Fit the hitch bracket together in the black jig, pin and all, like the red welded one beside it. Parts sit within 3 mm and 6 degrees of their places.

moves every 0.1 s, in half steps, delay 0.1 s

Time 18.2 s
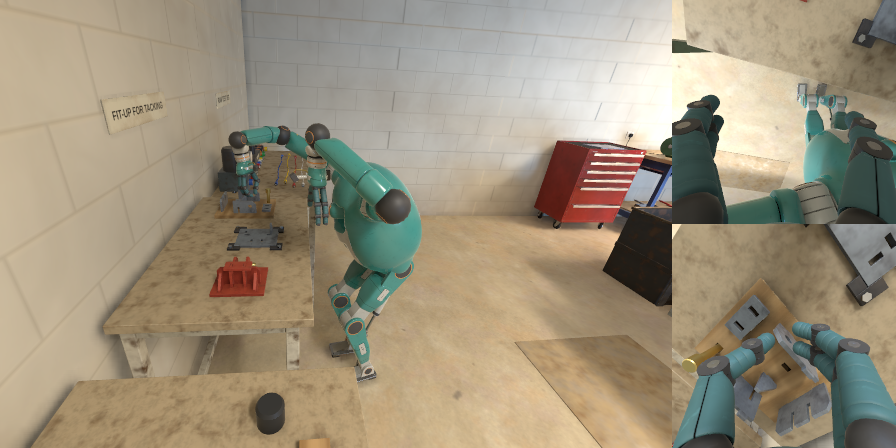C525 R406621590521598501453511412018t500482645i512517646m488517647e433570652 L484597482500600500470500595126t500575645i512426647m488426647e536574443

R463502551507464495500e495506493
R463502551507462495500
R463502553509462495500
R463500551509464495500
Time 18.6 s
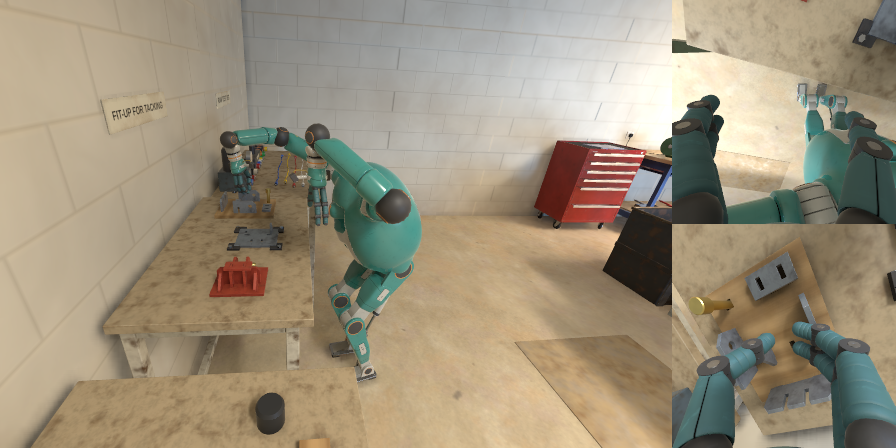C525 R398621601524596512480517404018t500482645i512517646m488517647e432571650 L484597482500600500470500595126t500575645i512426647m488426647e536574443

R465502549509466493500e497504490
R468502545507468495500e497496488
R475508534504474496500e501494492
R486520521504484498500
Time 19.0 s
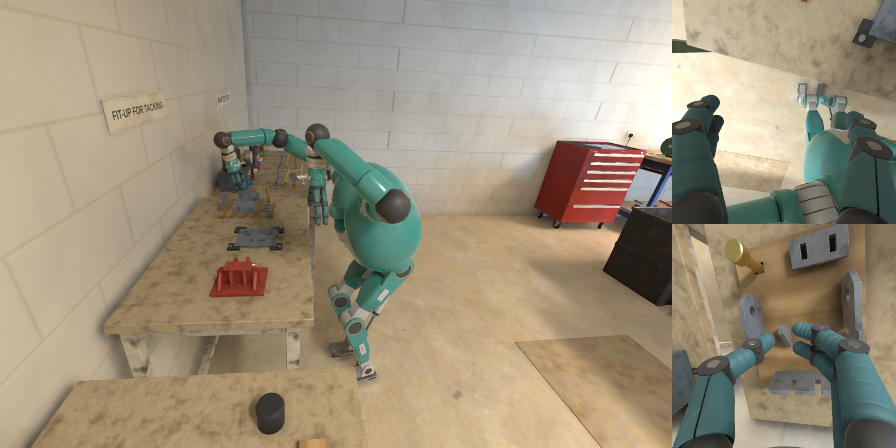C525 R390622612524594523505523403018t500482645i512517646m488517647e431572648 L484597482500600500470500595126t500575645i512426647m488426647e536574443

R495520508
R498510502
R500502500500500500500
R500500500
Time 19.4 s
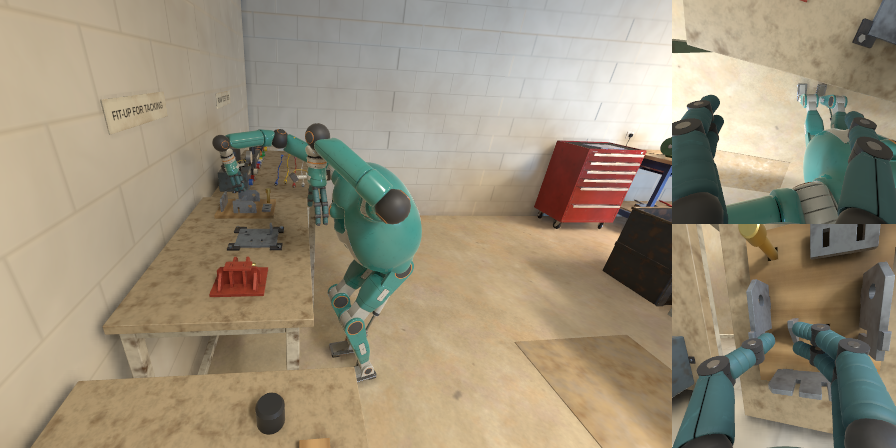C525 R389625614524594526510524403018t500482645i512517646m488517647e431572649 L484597482500600500470500595126t500575645i512426647m488426647e536574443

hold
R500506500
R500518502500498500500
R500532502
R500546502
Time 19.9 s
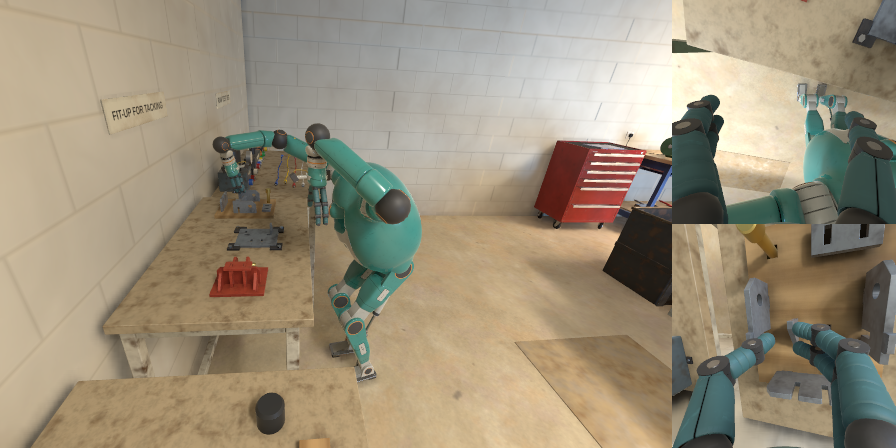C525 R389629614523594526511524404018t500482645i512517646m488517647e430574649 L484597482500600500470500595126t500575645i512426647m488426647e536574443

R498552500
R500548500
R500538500
R500528500
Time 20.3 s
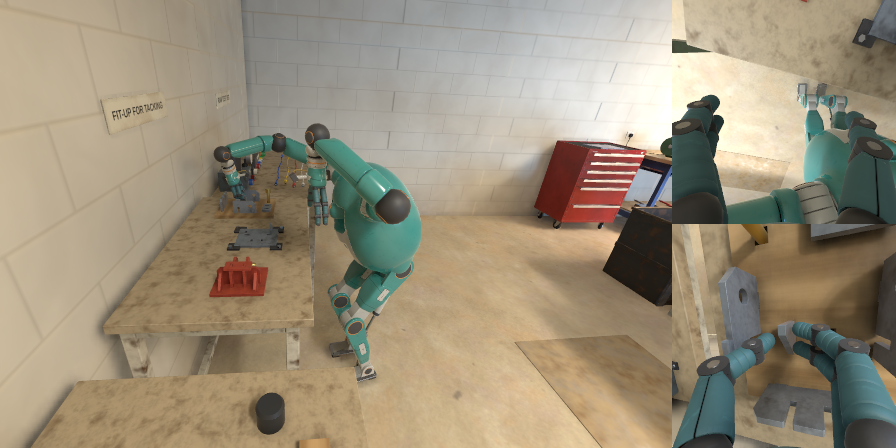C525 R389639614523594526511524404018t500482645i512517646m488517647e429578650 L484597482500600500470500595126t500575645i512426647m488426647e536574443

R500518500e500498498
Re502496500
hold
hold
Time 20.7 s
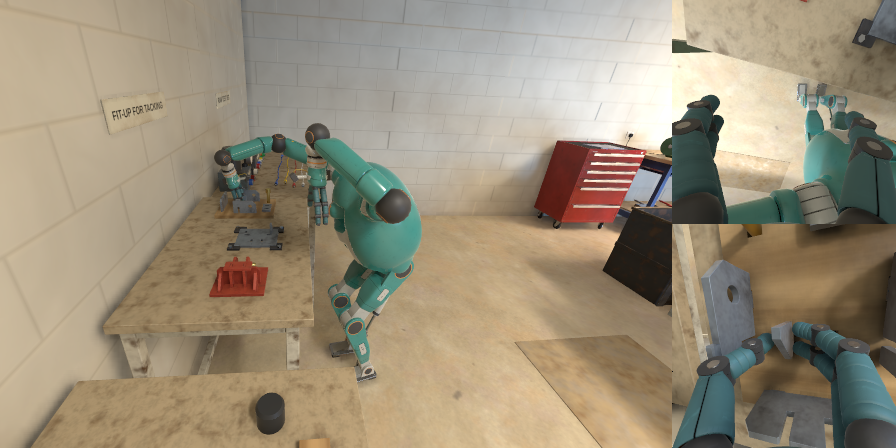C525 R389641614523594526511524404018t500482645i512517646m488517647e429578650 L484597482500600500470500595126t500575645i512426647m488426647e536574443

Rt500505500i500495500m500495500
hold
Rm500495500
Rt500505500i500495500m500495500
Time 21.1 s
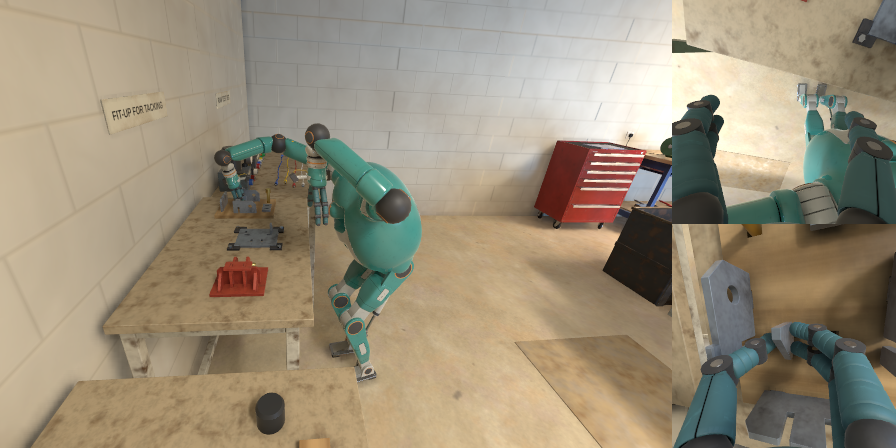C525 R389641614523594526511524404009t500486645i512513647m488513647e429579650 L484597482500600500470500595126t500575645i512426647m488426647e536574443

R500500500t500504500i500495500m500494500
Rt500502500i500495500m500499499
Rt500506497i500496498m500494497
Rt500518490i500487493m500485492
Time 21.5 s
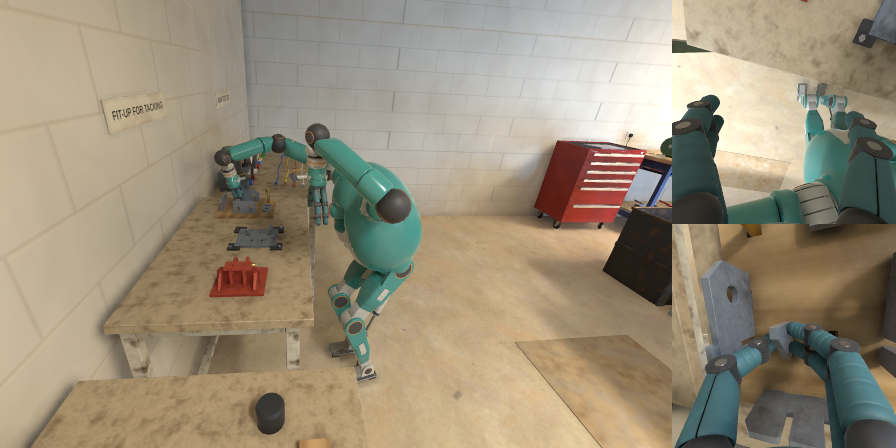C525 R389641614523594526511524404006t500488646i512510647m488512647e429579650 L484597482500600500470500595126t500575645i512426647m488426647e536574443

Rt500528483i500478488m500476488
Rt500530481i500476487m500474487
Rt500528482
Ri500476487
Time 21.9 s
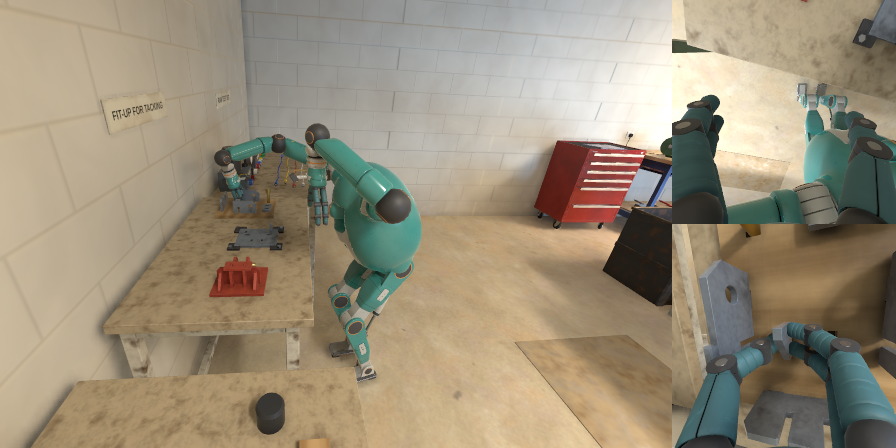C525 R389641614523594526511524403002t500491644i512509646m488510646e429579650 L484597482500600500470500595126t500575645i512426647m488426647e536574443

hold
hold
R500486502
R500468502
R500448502
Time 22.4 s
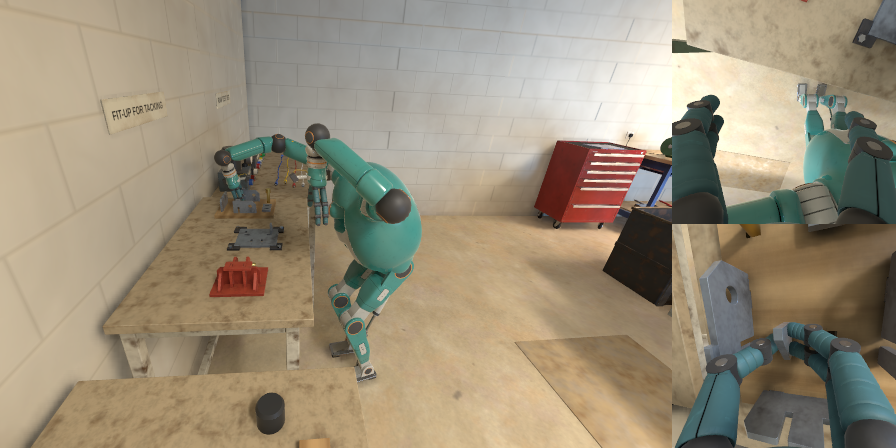C525 R389639614523594526511524403002t500491644i512510646m488510646e429578650 L484597482500600500470500595126t500575645i512426647m488426647e536574443

R500432500
R501416492500504502500t500525485i500475486m500474486
R504412482500512502500e514456477
R509436467498522502500e513458471
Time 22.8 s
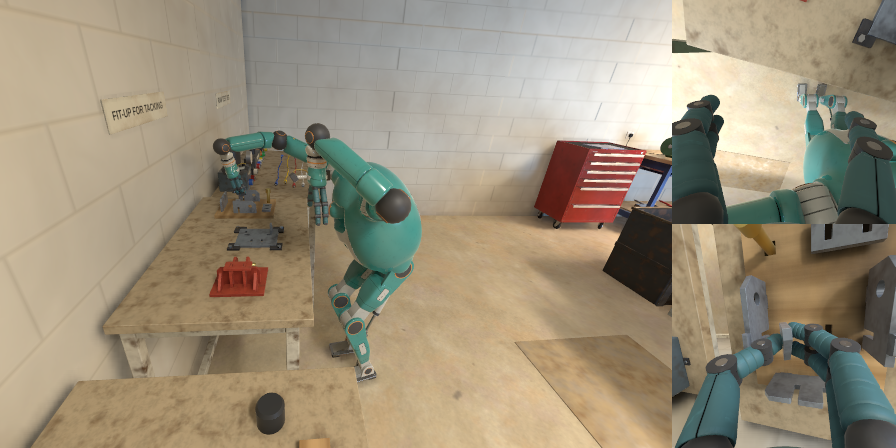C525 R389624613523594525508524403001t500492643i512510646m488511647e431571647 L484597482500600500470500595126t500575645i512426647m488426647e536574443

R514466453496530504500e506476476
R515490449495534506500e502488484
R515498449495536506500e501492488
R517500447496536504500e503494490
